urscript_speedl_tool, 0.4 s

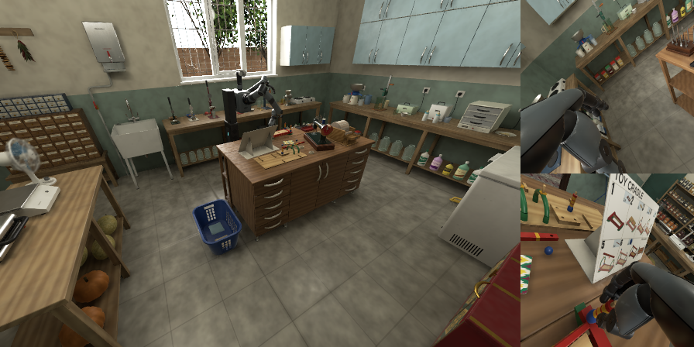R 128 777 2196, 1 100 0, -50 0 -86, 17, tips 16 31 123, 25 62 124, 6 66 125, -13 42 57. L 146 485 2975, 0 100 0, -87 0 -50, 96, tips 17 13 122, 29 -106 123, 6 -107 125, -18 -107 121. Base. Camera 895, -1 53 85, 100 2 0

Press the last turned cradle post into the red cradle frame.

speedl(in_tool([0.105, 0.047, -0.088, 0.00, 0.00, -0.14]), a=5) # right
rq_move(181) # right
set_thumb([0.002, 0.000, 0.000]) # right
set_index([0.000, 0.000, -0.001]) # right
set_middle([0.000, -0.007, 0.000]) # right
set_ring([0.000, -0.002, 0.013]) # right
speedl(in_tool([0.000, 0.000, 0.000, 0.00, 0.00, 0.00]), a=5) # left
rq_move(0) # left
set_thumb([0.000, 0.000, 0.000]) # left
set_index([0.000, 0.000, 0.000]) # left
set_middle([0.000, 0.000, 0.000]) # left
set_ring([0.000, 0.000, 0.000]) # left
set_base([0.000, 0.000, 0.000])
